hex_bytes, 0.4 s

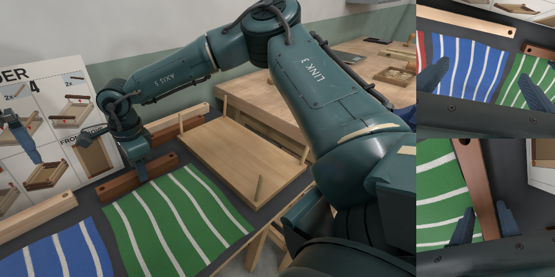R -177 391 364, 0 100 -1, -61 1 79, 36. L -337 233 214, 0 100 0, 78 0 63, 110. Base. Head -39 38. Camera 425, 0 61 79, 100 0 0

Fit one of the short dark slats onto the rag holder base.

8018007EF800800800DC8800800800800800800000800800800800800
